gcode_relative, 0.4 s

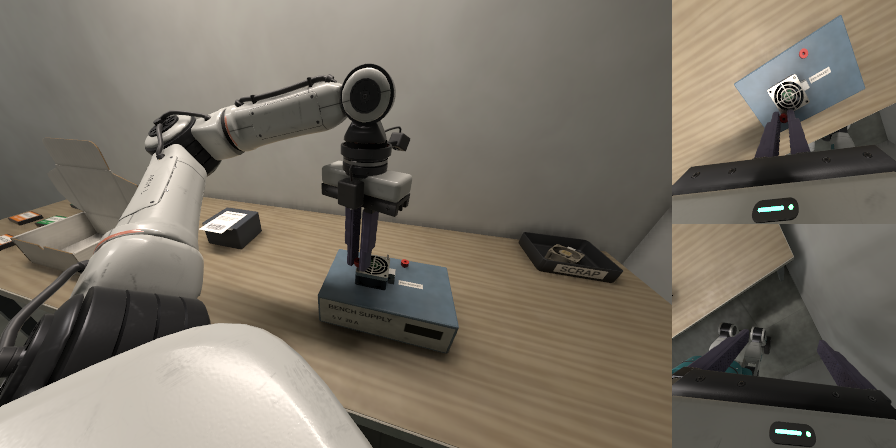R 397 -314 306, 0 0 -100, 0 -100 0, 128. L 341 309 139, 0 0 -100, 29 -96 0, 14. Base. Head 54 30. Camera 123 74 400, 50 70 -50, 81 -58 0

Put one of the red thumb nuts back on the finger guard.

T2 G91 G1 X0.3 Y0.5 Z-9.5 A0.0 B0.0 C0.0 S0.5
